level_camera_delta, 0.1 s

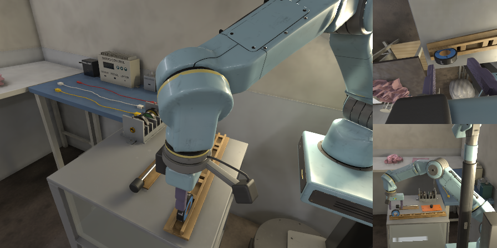R 14 279 232, 0 100 0, 37 0 93, 58. Base. Camera 356, 4 49 87, 100 -8 0

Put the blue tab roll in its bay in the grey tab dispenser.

R499516500 B500500500
